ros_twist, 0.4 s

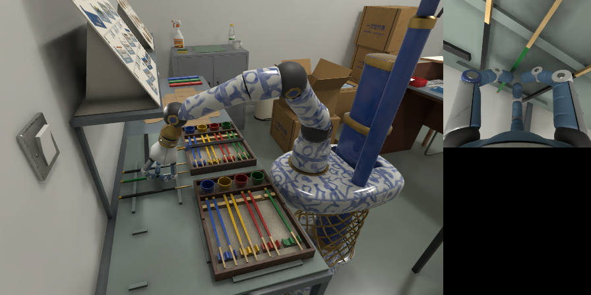R 661 12 35, 34 -11 -93, 7 99 -9, 14, tips 0 -15 132, 13 7 132, -13 8 132. Base. Camera 608 693 569, -21 -81 -54, -97 25 0

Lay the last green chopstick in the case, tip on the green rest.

twist: {linear: {x: 0.024, y: -0.023, z: -0.009}, angular: {x: -0.05, y: 0.04, z: 0.12}}
gripper: {position: 0.014}
thumb: {thumb_x: 0.000, thumb_y: 0.000, thumb_z: 0.000}
index: {index_x: 0.000, index_y: 0.000, index_z: 0.000}
middle: {middle_x: 0.000, middle_y: 0.000, middle_z: 0.000}
cmd_vel: {linear: {x: 0.000, y: 0.000}, angular: {z: 0.000}}
